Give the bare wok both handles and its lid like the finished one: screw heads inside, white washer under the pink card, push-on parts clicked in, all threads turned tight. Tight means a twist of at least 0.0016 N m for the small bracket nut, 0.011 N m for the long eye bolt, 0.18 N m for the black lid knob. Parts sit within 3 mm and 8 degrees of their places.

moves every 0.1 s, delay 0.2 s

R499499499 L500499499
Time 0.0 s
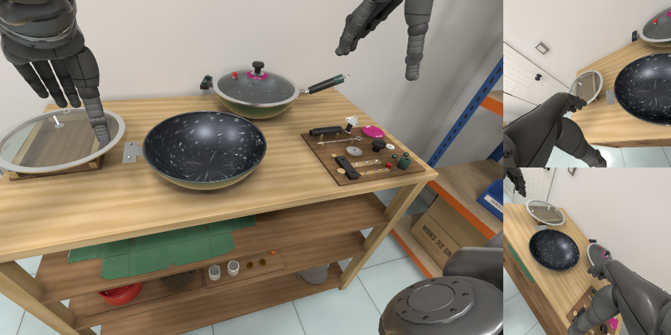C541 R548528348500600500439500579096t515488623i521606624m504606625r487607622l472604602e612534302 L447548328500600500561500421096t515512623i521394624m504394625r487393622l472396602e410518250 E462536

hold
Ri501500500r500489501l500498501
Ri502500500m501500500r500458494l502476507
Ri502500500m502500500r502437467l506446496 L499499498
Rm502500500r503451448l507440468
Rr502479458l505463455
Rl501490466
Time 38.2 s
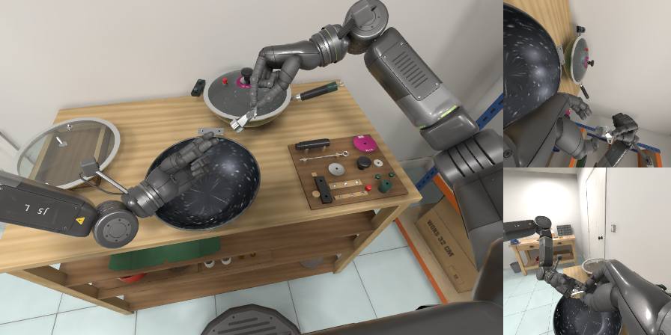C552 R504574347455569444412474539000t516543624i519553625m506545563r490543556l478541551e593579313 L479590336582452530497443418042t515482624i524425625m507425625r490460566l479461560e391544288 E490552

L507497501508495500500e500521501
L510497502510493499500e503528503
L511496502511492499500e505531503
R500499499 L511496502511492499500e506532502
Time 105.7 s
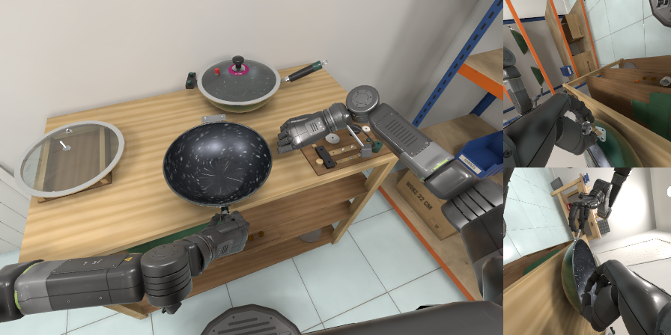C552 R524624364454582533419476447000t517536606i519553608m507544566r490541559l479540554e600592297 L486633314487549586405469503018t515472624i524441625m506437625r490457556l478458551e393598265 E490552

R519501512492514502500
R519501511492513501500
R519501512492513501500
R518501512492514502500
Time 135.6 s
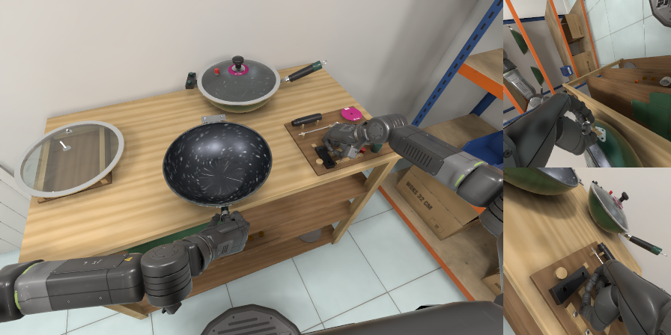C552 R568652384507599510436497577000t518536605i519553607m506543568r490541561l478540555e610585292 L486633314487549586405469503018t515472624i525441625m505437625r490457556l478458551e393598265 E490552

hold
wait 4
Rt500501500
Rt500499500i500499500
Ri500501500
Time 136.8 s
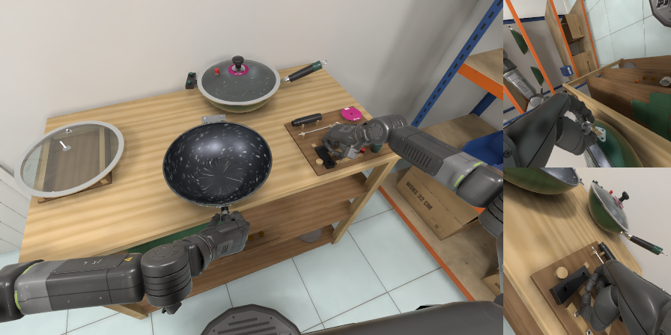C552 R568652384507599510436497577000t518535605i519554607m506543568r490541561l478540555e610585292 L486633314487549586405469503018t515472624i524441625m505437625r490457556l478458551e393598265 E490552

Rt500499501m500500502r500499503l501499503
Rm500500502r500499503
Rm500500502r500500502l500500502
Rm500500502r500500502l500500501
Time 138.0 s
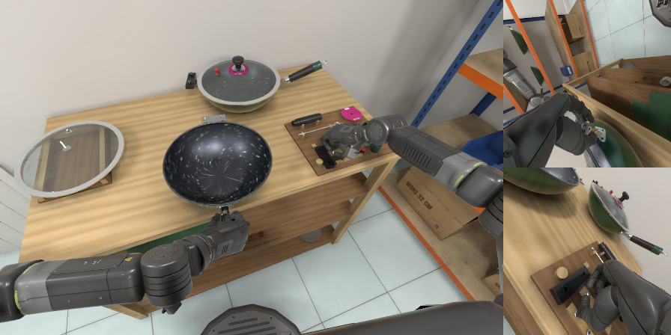C552 R568652384507599510436497577006t518532606i518562607m506543574r490540566l479539559e610585292 L486633314487549586405469503018t514472624i524441625m505437625r490457556l478458551e393598265 E490552

R500499500
hold
hold
hold
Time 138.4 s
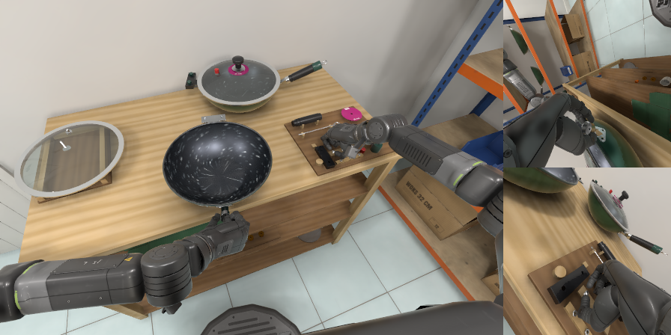C552 R569652384507599510436497577006t518532606i518562607m506543574r490540566l479539559e609586292 L486633314487549586405469503018t514472624i524441625m505437625r490457556l478458551e393598265 E490552

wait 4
R500498500
hold
hold
hold
Rt499505500i500496500
R499499499
Rt500504500i501495500
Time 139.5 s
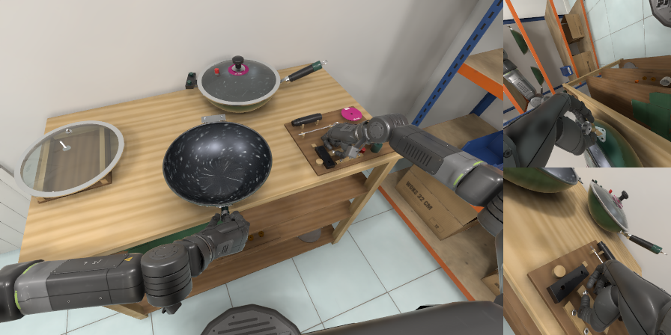C552 R569652384507599510436497577005t518532606i518562607m506543574r490540566l479539559e609585292 L486633314487549586405469503018t514472624i524441625m505437625r490457556l478458551e393598265 E490552

Ri500495500
Rt500496500i500495500
Rt500497500i500500499
Rt500501499i500500499m500501499r500500499l500500499
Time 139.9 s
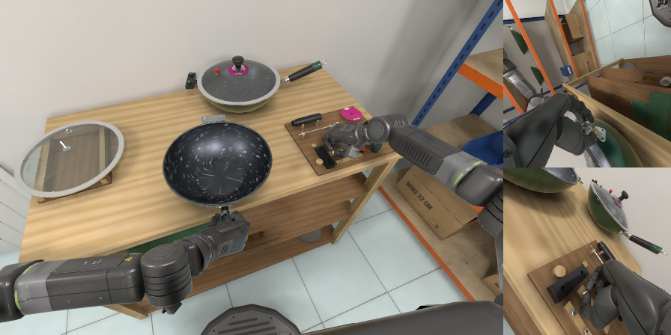C552 R569652385507599510436497577000t517536607i519556608m506543574r490540566l479539559e609585292 L486633314487549586405469503018t514472624i524441625m505437625r490457556l478458551e393598265 E490552

Ri500499499m500500497r500500497l500500498
Rm500500497l500500497
R499499499m500500497r500500497
R499500499i500498500m500500497r500501498l500501498
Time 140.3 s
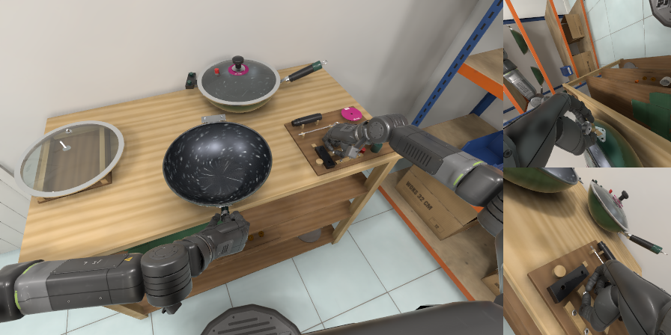C552 R569652384507599510436497577000t517535606i519555607m506543572r490540564l478539558e609586292 L486633314487549586405469503018t514472624i524441625m505437625r490457556l478458551e393598265 E490552

hold
Rt500502500m500500499
R500500500r499501499
hold
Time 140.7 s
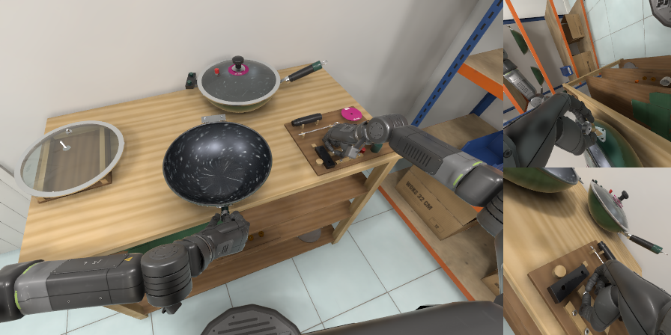C552 R569652384507599510436497577000t517535606i519554607m506543569r491541561l478540556e609586292 L486633314487549586405469503018t514472624i524441625m505437625r490457556l478458551e393598265 E490552

Rt501502499
R499499499
Lt500478493
hold
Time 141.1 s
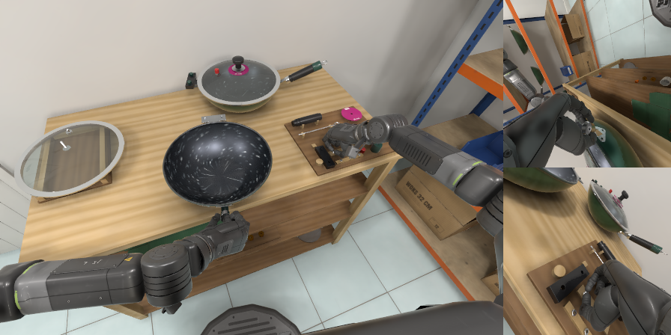C552 R569652385507599510436497577000t517536606i519554607m506543568r490542561l478540555e609586293 L486633315487549586405469503018t514472624i524441625m505437625r490457556l478458551e393598265 E490552

hold
hold
hold
hold
hold
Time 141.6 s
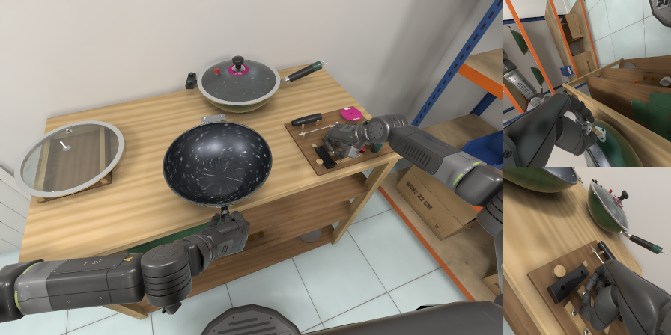C552 R569652385507599510436497577000t518536606i519554607m506543568r490542561l478540555e609586292 L486633314487549586405469503018t514472624i524441625m505437625r490457556l478458551e393598265 E490552

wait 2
R499498499
R499497499
R499494499
R499491500i501497499
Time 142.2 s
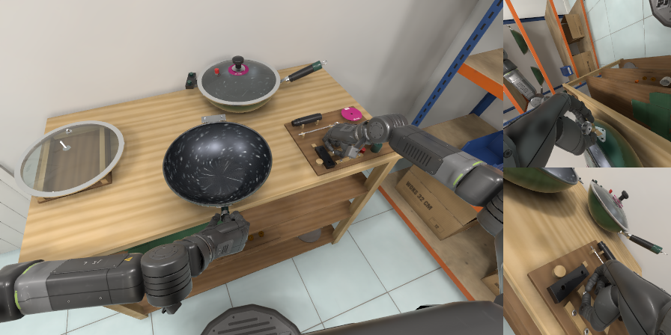C552 R569652384507599510436497577000t518536606i519554608m506543568r490542561l478540555e609586292 L486633314487549586405469503018t514472624i524441625m505437625r490457556l478458551e393598265 E490552

R499489500
R499487499
R500485499
R500483499
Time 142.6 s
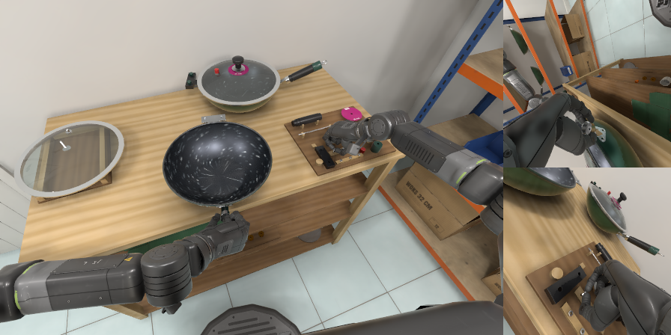C552 R569649385507599510436497577000t518536606i519554608m506543568r490542561l478540555e610585292 L486633314487549586405469503018t514472624i524441625m505437625r490457556l478458551e393598265 E490552

R499485499
R499488499
R499493499
hold
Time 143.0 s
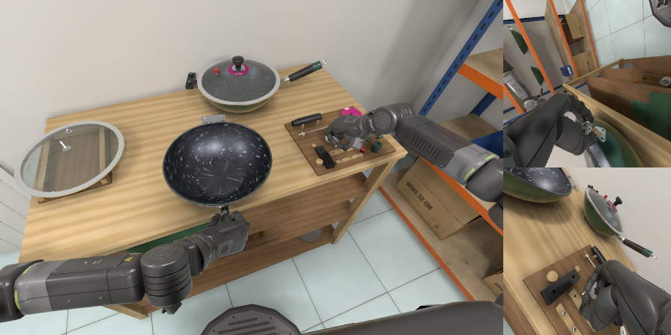C552 R569643384507599510436497577000t518536606i520554608m506543568r490542561l478540555e612582292 L486633314487549586405469503018t514472624i524441625m505437625r490457556l478458551e393598265 E490552

hold
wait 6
R499495499
R499490499
R500484500
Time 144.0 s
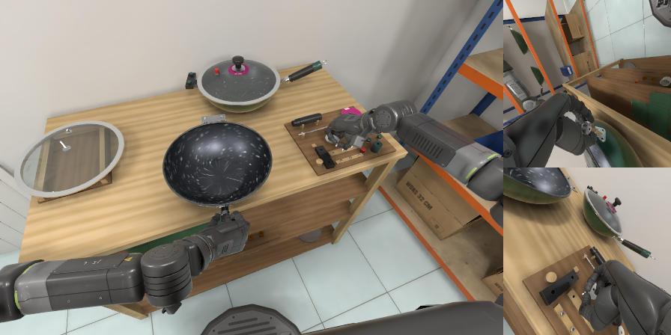C552 R569642384507599510436497577000t518536606i520554608m506543568r490542561l478540555e612582292 L486633314487549586405469503018t514472624i524441625m505437625r490457556l478458551e393598265 E490552

R499481499
R496477498499500501500
R493474496497501502500
R485474491492501503500
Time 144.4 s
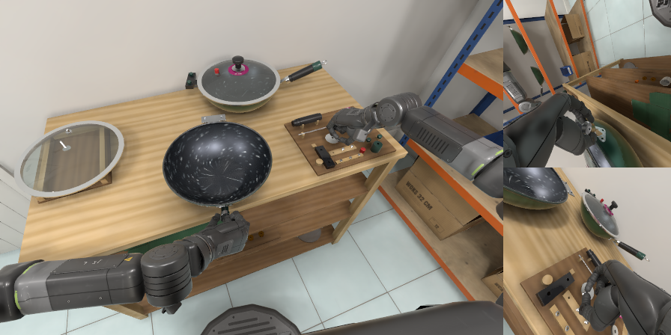C552 R569636384507599510436497577000t518536606i520554608m506543568r490542561l478540555e613580292 L486633314487549586405469503018t514472624i524441625m505437625r490457556l478458551e393598265 E490552

R477477487488501505500
R471482485486501506500
R470485484485501506500
R469487483485501505500
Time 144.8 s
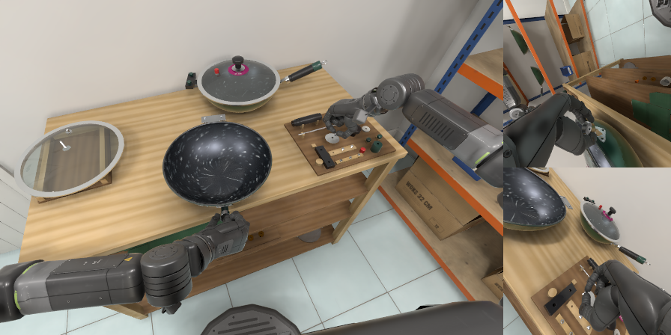C552 R562627380502600498437503578000t518536606i520554608m506543568r490542561l478540555e613577294 L485633314487549586405469503018t514472624i524441625m505437625r490457556l478458551e393598265 E490552

R469488483485501504500
R469490483485501502500
R469491483485501501500e484497516
R468492482485501501500e483497516
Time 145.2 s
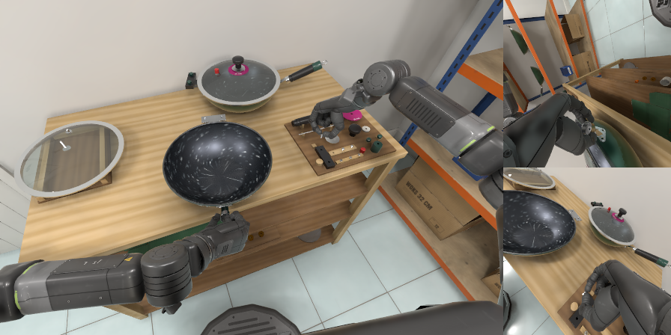C552 R549622373495597476438515577000t518536606i520554608m506543568r490542561l478540555e608577299 L486633314487549586405469503018t514472624i524441625m505437625r490457556l478458551e393598265 E490552

R467492482485501500500
R466494482486501498500 Lt501478493i498506498m501516492
R467495482486500497500
R467496482487500496500
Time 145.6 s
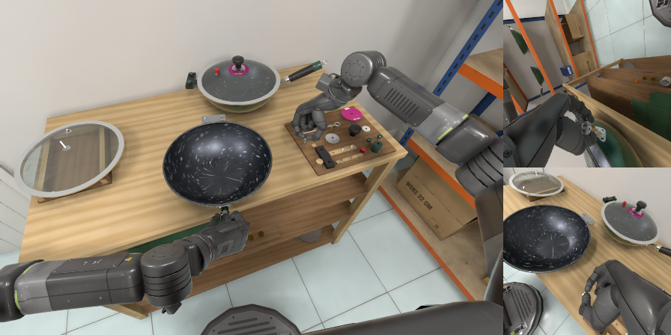C552 R536619365494590456439531573000t518536606i520554608m506543568r490542561l478540555e601576306 L486633314487549586405469503018t514472624i524441625m505437625r490457556l478458551e393598265 E490552

R467497481487500495500
R466498481488501494500
R466500481488501493500
R466501481489500492500
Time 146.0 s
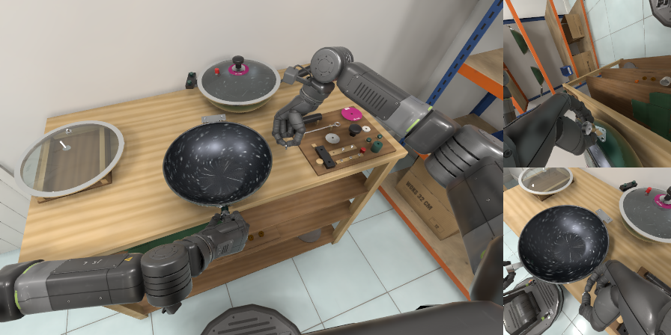C552 R522617357499580440442549565000t518536606i520554608m506543568r490542561l478540555e590576312 L486633314487549586405469503018t515473624i523441625m508437625r490457556l478458551e393598265 E490552

R467502481490500491500
R467503481491501490500
R468504482492501490500e467497509
R469505482493501490500
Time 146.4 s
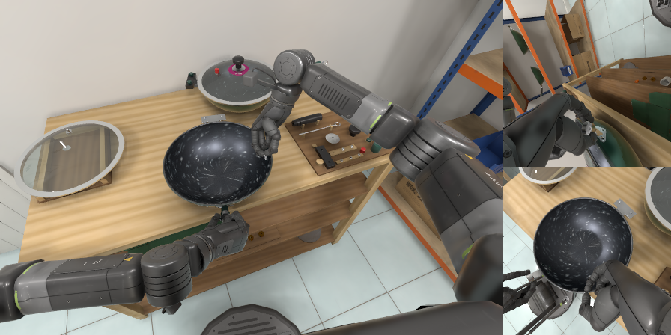C552 R508618349507569428449565556000t518536606i520554608m506543568r490542561l478540555e577577317 L486633314487549586405469503018t515473624i523441625m508437625r490457556l478458551e393598265 E490552

R471506483495501490500
R473509484496501491500
R476512486497501493500
R481517488498500496500
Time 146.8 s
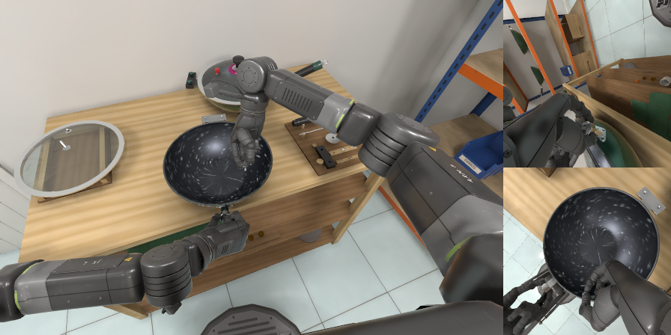C552 R496620342516560421461577550000t518536606i520554608m506543568r490542561l478540555e563576320 L486632314487549586405469503018t515473624i523441625m508437625r490457556l478458551e393598265 E490552

R485519490499500498500
R488520492 Lt502478493i499505498
R489519493
R490519494
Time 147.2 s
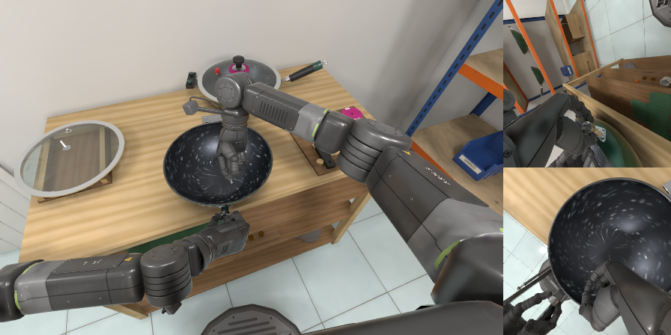C552 R488627337519556419465581548000t518536606i520554608m506543568r490542561l478540555e554579320 L486632314487549586405469503018t515473624i523441625m508437625r490457556l478458551e394598265 E490552

R491516495
R493514494
R495511493
R498508493
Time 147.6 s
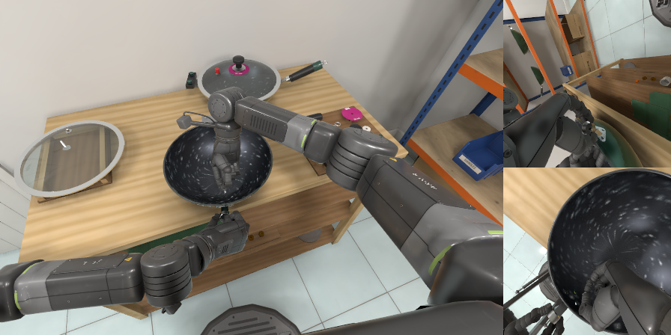C552 R484635335519556419465580548000t518536606i520554608m506543568r490542561l478540555e549582318 L486632314487549586405469503018t515473624i523441625m508437625r490457556l478458551e394598265 E490552

R500505493
R502503495
R501501496
hold
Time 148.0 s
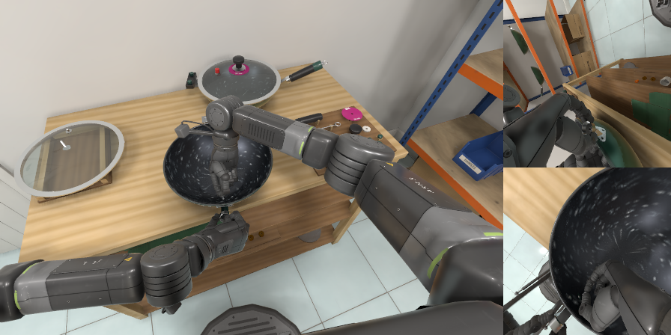C552 R483639332519556420465580548000t518536606i520554608m506543568r490542561l478540555e549584317 L486632314487549586405469503018t516473624i523441625m508437625r490457556l478458551e394598265 E490552

R501499499
hold
hold
hold
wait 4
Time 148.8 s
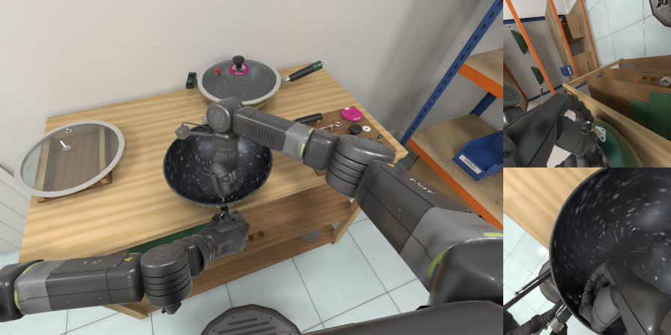C552 R483639332519556420465580548000t518536606i520554608m506543568r490542561l478540555e549585317 L486632314487549586405469503018t516473624i523441625m508437625r490457556l478458551e394598265 E490552

hold
R501499499 Lt502477493i500504499m497516492
R502499499
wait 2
Lt499479493i499506498
hold
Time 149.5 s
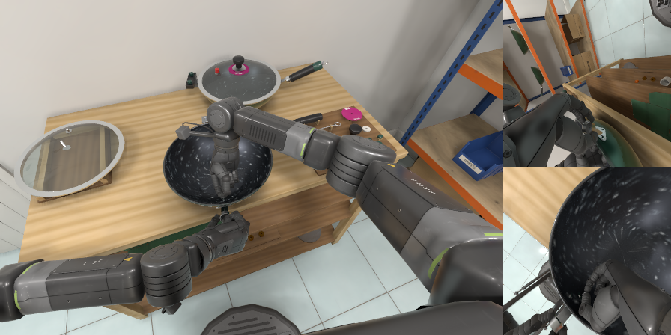C552 R483639332519556420465580548000t518536606i520554608m506543568r490542561l478540555e550585317 L486632314487549586405469503018t518472624i524440625m504438625r490457556l478458551e394598265 E490552

L500499499501500502500
L501500499501502507500t498479493m501515493
L501500499500504511500
L501500500500503508500
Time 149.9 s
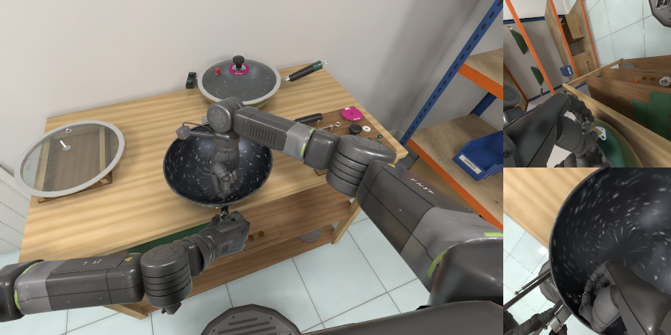C552 R483639332519556420465580548000t518536606i520554608m506543568r490542561l478540555e550585317 L486632314486548586405468503017t518472624i524440625m504438625r490457556l478458551e394598265 E490552

Lt497479493
R501499499 L500500499500500501500
hold
L500499499
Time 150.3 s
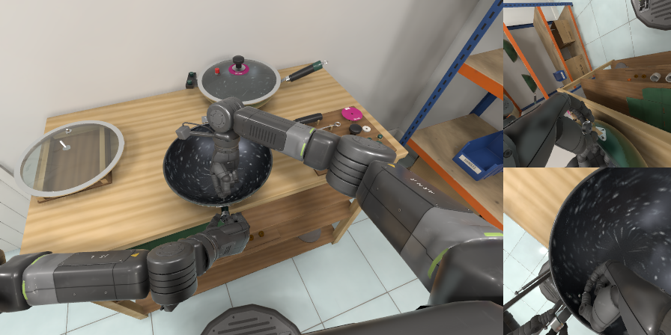C552 R483639332519556420465580548000t518536606i520554608m506543568r490542561l478540555e549585317 L486633314485546587409459506018t517472624i524441625m506437625r490457556l478458551e396597269 E490552

hold
hold
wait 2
L501499499501498495500
L501499500501496491500
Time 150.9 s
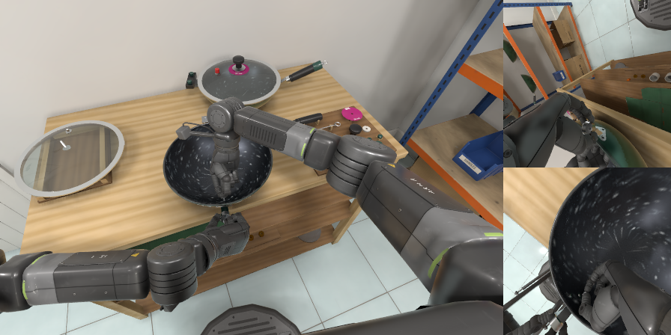C552 R484639332519556420465580548000t518536606i520554608m506543568r490542561l478540555e550585317 L486633314484546587409458506018t516472624i524441625m506437625r490457556l478458551e396597269 E490552

L501499500501497493500t497478493
hold
hold
hold
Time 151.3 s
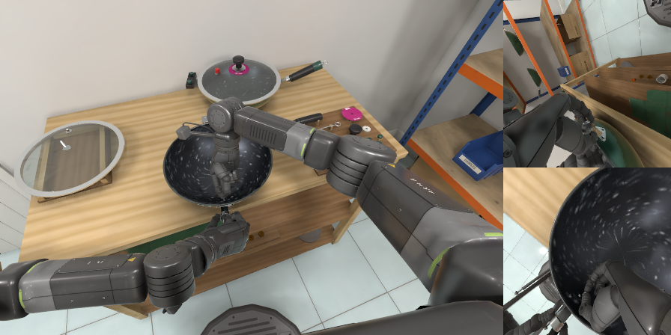C552 R483639332519556420465580548000t518536606i520554608m506543568r490542561l478540555e550585317 L486633314485547587406466502018t516472624i524441625m506437625r490457556l478458551e395598266 E490552

hold
hold
Li499504499
hold
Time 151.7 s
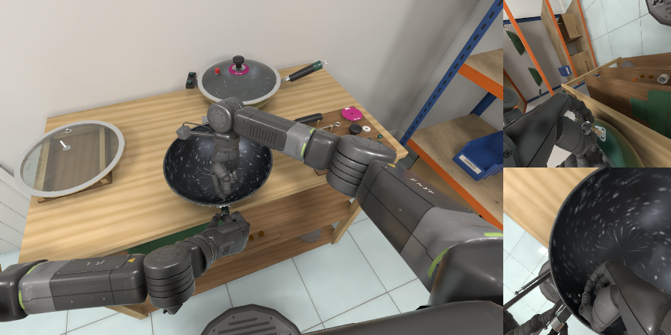C552 R484639332519556420465580548000t518536606i520554608m506543568r490542561l478540555e550585317 L486633315485547587406466502018t515472624i524441625m506437625r490457556l478458551e395598265 E490552

hold
R501500499499501501500
R501500498499502501500
R502500497498504502500
R502500497498505503500
R502501497497506503500
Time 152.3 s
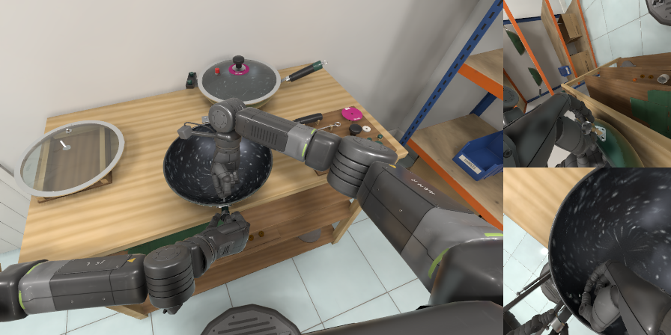C552 R484639332516556419465581548000t518536606i520554608m506543568r490542561l478540555e550586317 L486633315485547587406466502018t515472624i524441625m506437625r490457556l478458551e395598266 E490552

R501501497498506503500
R501500497498505503500
R501500497498503502500
Re503498500
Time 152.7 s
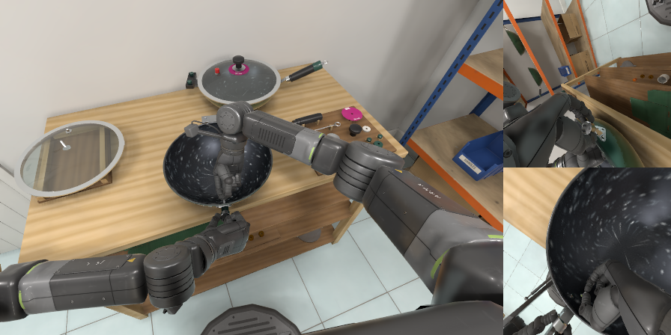C552 R484640331507553416466581548000t518536606i520554608m506543568r490542561l478540555e554588316 L486633315485547587406466502018t515472624i524441625m506437625r490457556l478458551e394598266 E490552

hold
hold
hold
hold
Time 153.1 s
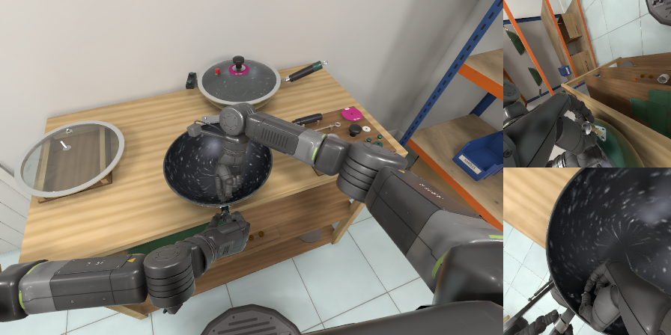C552 R484640330505552415466581548000t518536606i520554608m506543568r490542561l478540555e555588316 L486633315485547587406466502018t515472624i524441625m506437625r490457556l478458551e394598266 E490552

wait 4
R500499499501499500500 Lt500478493
R500499499501498499500
R500498499502497498500
R500498499502496498500
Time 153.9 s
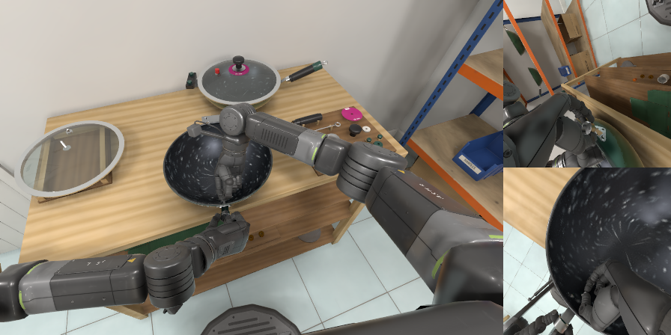C552 R484640330505552415466581548000t518536606i520554608m506543568r490542561l478540555e555588316 L486633315485547587406466502018t515472624i524441625m506437625r490457556l478458551e394598265 E490552

R500498499503495498500
R500499499503495498500
R500499498502496498500
R500499498501497498500
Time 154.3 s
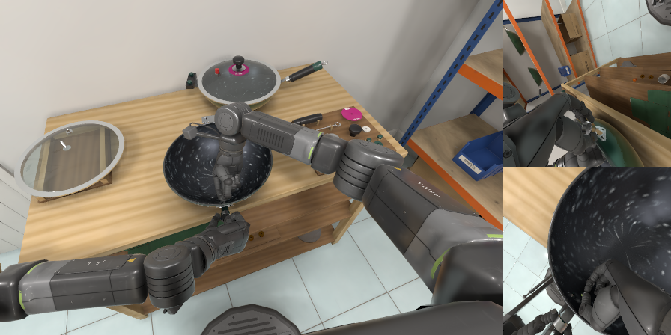C552 R484640330512554417465581548000t518536606i520554608m506543568r490542561l478540555e553587316 L486633315485547587406466502018t515472624i524441625m506437625r490457556l478458551e395598266 E490552

hold
hold
hold
hold
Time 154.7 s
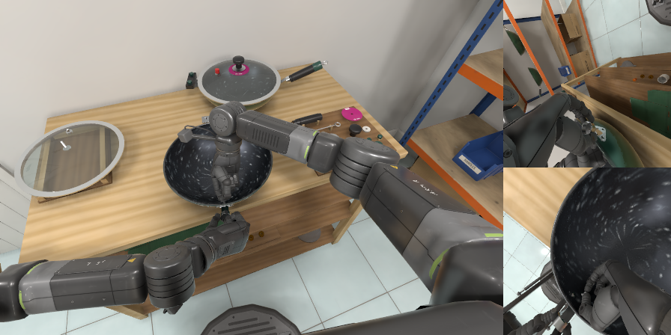C552 R484640330517556419465581548000t518536606i520554608m506543568r490542561l478540555e551586317 L486633315485547587406466502018t515472624i524441625m506437625r490457556l478458551e395598266 E490552

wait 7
R501500498
R501500497
R501500497
hold
hold
